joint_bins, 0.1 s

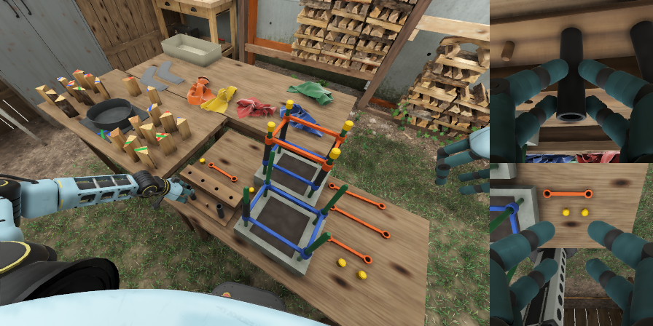R joints 96 78 -80 108 -84 105 -39, 423 -371 466, 0 0 -100, -34 -94 0, 25, tips 19 -21 131, 19 21 131, -19 21 131, -19 -20 131. L joints 43 68 -90 92 -117 20 96, 449 334 94, 41 -23 -88, 49 87 0, 7, tips 18 13 128, 19 -10 128, -19 -18 131, -19 18 130. Torso joints 815. Base. Camera 125 15 797, 59 12 -80, 20 -98 0

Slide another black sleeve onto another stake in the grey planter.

128 128 128 128 128 128 128 57 128 128 128 128 128 128 128 128 128 128 128 128 128 128 128 128 128 128 128 0 128 128 128 128 128 129 128 128 128 128 128 128 128 128 128 128
